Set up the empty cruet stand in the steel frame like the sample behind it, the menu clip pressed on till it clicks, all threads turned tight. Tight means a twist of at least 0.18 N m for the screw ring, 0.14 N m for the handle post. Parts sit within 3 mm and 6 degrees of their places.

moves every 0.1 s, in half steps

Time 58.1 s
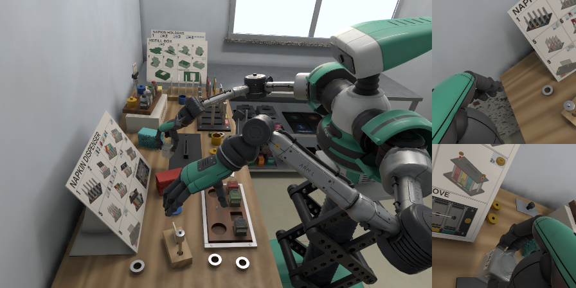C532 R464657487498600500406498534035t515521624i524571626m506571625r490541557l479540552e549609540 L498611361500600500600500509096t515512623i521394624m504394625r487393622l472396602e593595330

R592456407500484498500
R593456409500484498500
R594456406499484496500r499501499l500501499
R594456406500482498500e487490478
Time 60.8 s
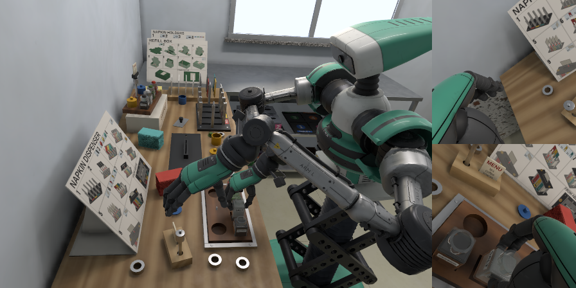C532 R529667422499600499400499492035t515521624i524571626m506571625r490542556l478542551e542614509 L498611361500600500600500509096t515512623i521394624m504394625r487393622l472396602e593595330

R500510500
R500510500
R500512500
R500512500
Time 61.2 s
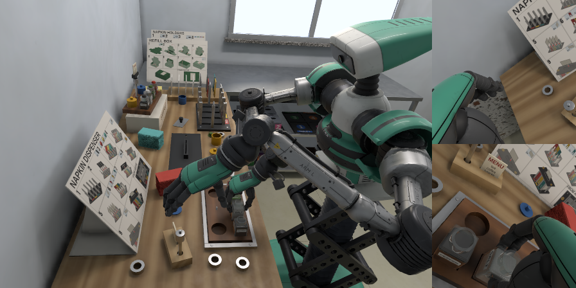C532 R529670422499600499400499492035t515521624i524571626m506571625r490542556l478542551e543615509 L498611361500600500600500509096t515512623i521394624m504394625r487393622l472396602e593595330

R500512500
R500510500
R502510500
R502510500
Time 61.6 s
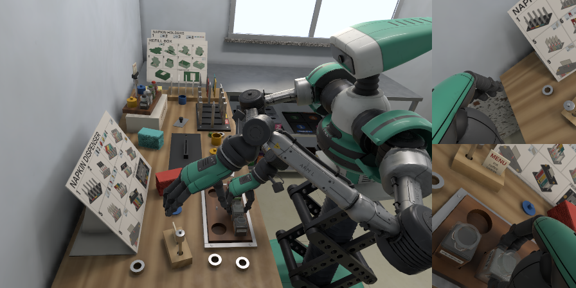C532 R529672422499600499400499492035t515521624i524571626m506571625r490542556l478542551e543616509 L498611361500600500600500509096t515512623i521394624m504394625r487393622l472396602e593595330

R500508500
R500504502
hold
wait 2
R500500500500502500500t501510498i499494499m500495499
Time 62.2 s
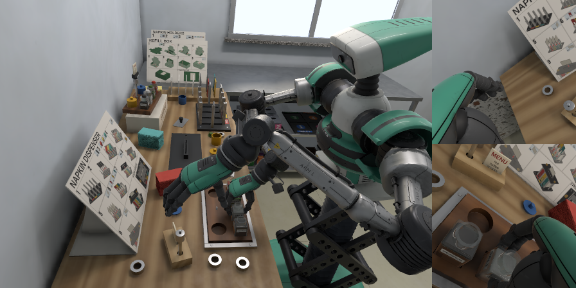C532 R529673422499600499400499492035t515521624i524570626m506571625r490542556l478542551e543617509 L498611361500600500600500509096t515512623i521394624m504394625r487393622l472396602e593595330

Rt500501500i500499500m500499500
Rt500499500i500501500m500501500
Rt500499500i500502500m500502500
Rt500499500i500502500m500502500
Rt500498500i500503500m500503500
R500500500t500494500i500507500m500506500r500498502l500499501
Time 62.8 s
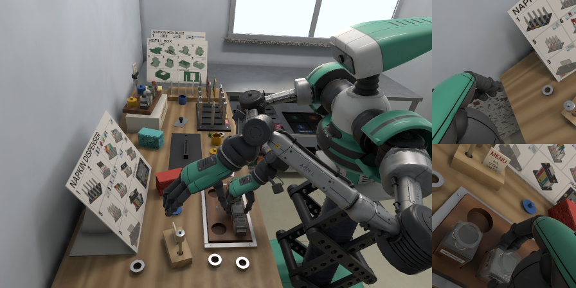C532 R529673422499600499400499493041t515518624i524574626m506574625r490542556l478542551e543617509 L498611361500600500600500509096t515512623i521394624m504394625r487393622l472396602e593595330

Rt500496500r500498506l501498505
Rr500499505l500498504
R500498500r500500503l501498504
R500484500r500500502l501499504
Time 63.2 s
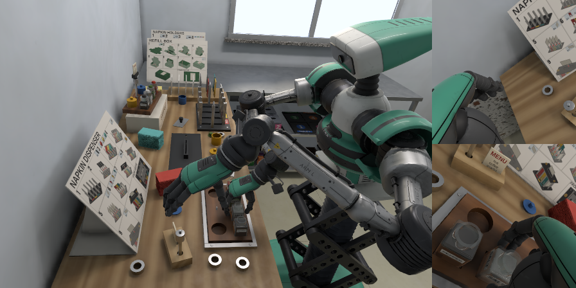C532 R529673422499600499400499493050t514514624i524579626m506579625r490540561l478539555e543617509 L498611361500600500600500509096t515512623i521394624m504394625r487393622l472396602e593595330

R500464500r500500502l501500504e494480499
R500436500r500500502e492468499
R499416504r500500502e490462503
R494426527r500500502l500500501e493468525
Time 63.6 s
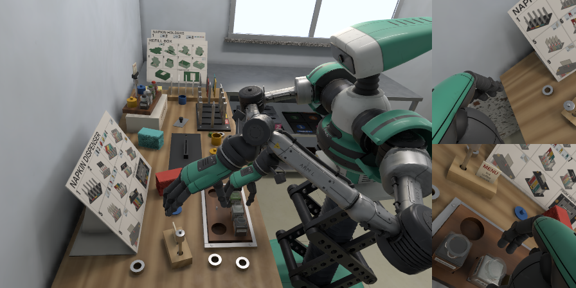C532 R529662422499600499400499493050t515514624i524580626m506579625r490540564l479539559e542611509 L498611361500600500600500509096t515512623i521394624m504394625r487393622l472396602e593595330

R487454554t500503500i500497500m500498500r500500502e497478555
R478482588t500505500i500495500m500495500e508486590
R471502613t500505500i500495500m500495500r500500501e522492616
R469512625502500500500t500505500i500494500m500495500e536492628
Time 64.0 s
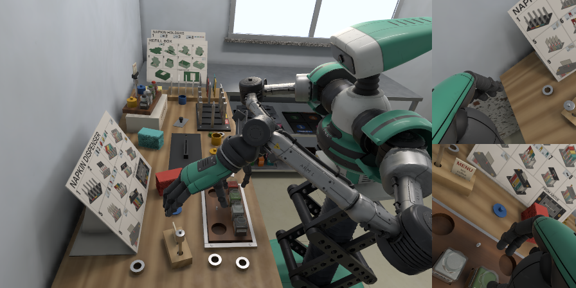C532 R525656438499600499400499493042t515518625i524575626m506575625r490540566l478539560e543608526 L498611361500600500600500509096t515512623i521394624m504394625r487393622l472396602e593595330

R469518627t500504500m500496500e548490627
R469520627t500502500m500499500e559488623
R469524627t501507499i500495499m500496499r500500499l500500499e570488616
R469524625502498498500t500501500i500499500m500499500r500500501l501500500e579486606
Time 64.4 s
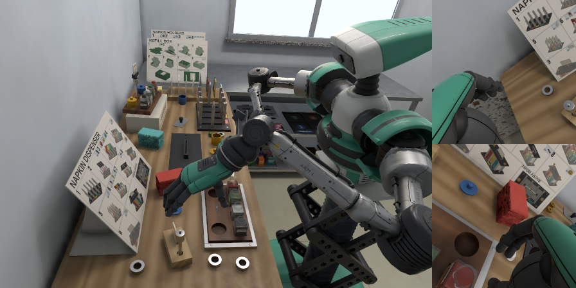C532 R519660461499600499400499493035t515521625i524571626m506572625r490540566l478539560e555606552 L498612361500600500600500509096t515512623i521394624m504394625r487393622l472396602e593595330

R469524625t500501500i500501500r500500501e585484593
R469526625e588482581
R469526625t500499500
R471528615
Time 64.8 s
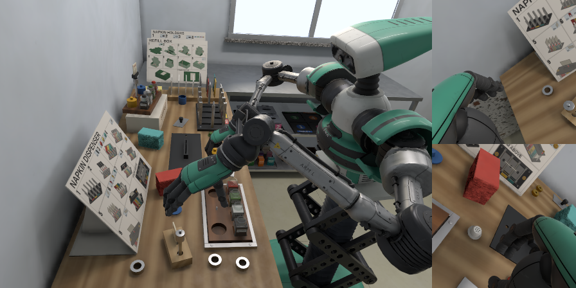C532 R512666490500600500400500492032t515523624i524571626m506570625r490540566l479539560e573602569 L498611361500600500600500509096t515512623i521394624m504394625r487393622l472396602e593595330

R475530598
R483532565
R490528534
R497518510
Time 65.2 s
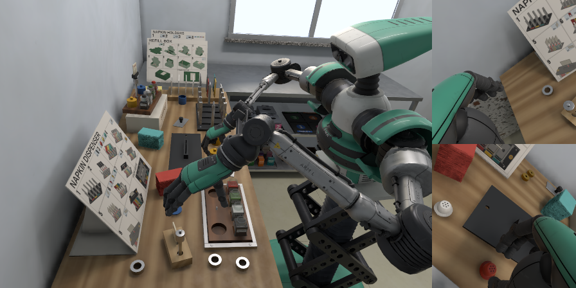C532 R508672505500600500400500492033t515523624i524571626m506570625r490540566l479539560e582601574 L498611361500600500600500509096t515512623i521394624m504394625r487393622l472396602e593595330

hold
hold
hold
hold
R498514498
